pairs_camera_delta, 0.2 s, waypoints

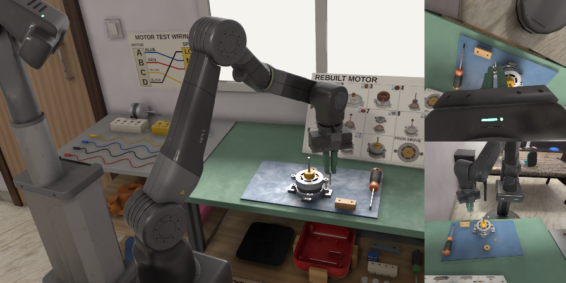R 341 80 1236, 13 88 45, -99 13 3, 8. Base. Camera 813, -13 -88 -45

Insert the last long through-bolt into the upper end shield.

position x=-23 y=-3 z=+10 rotation rx=-3.4 ry=-23.8 rz=-12.2 grip=-7 | base forward=+0 left=+0 turn_left=+0.0
